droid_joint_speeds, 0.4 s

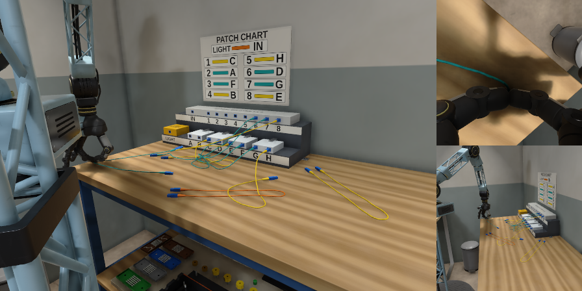R joints 14 50 16 109 -27 24 -53, 677 -3 25, 1 3 -100, 26 96 3, 0, tips 0 -11 159, 30 94 176, 0 7 161, -30 107 171. Torso joints 596. Base. Camera -366 -271 347, 94 -19 -28, -21 -98 -4

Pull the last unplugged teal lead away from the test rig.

[-0.08, 0.06, -0.03, -0.04, -0.01, -0.03, 0.06, 1.00, 0.000, -0.018, 0.006, 0.000, 0.034, -0.019, 0.000, 0.023, 0.007, 0.000, 0.014, -0.012, 0.000, 0.000, 0.000, 0.000]
